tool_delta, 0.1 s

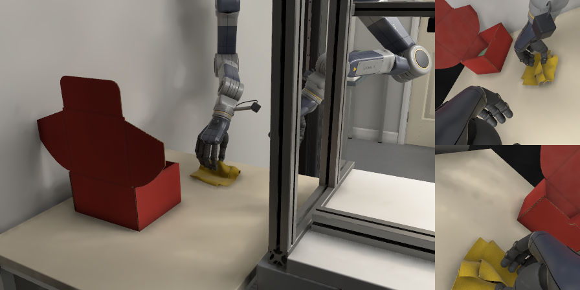R -14 507 1235, -2 100 -3, -50 -3 -86, 24, tips 15 27 124, 21 66 125, 4 66 125, -13 67 122, -28 68 109. L 186 416 1152, 0 100 0, 98 0 20, 39, tips 15 -20 124, 21 -74 125, 4 -74 125, -13 -75 122, -28 -76 109. Base. Camera 549, -1 34 94, 100 3 0

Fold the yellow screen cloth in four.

R500499500500500500499t501501500i500500500m500500500r500497500l500497500 L500500500500500500499t500500500i500501500m500500500r500500500l500500500 B500500500
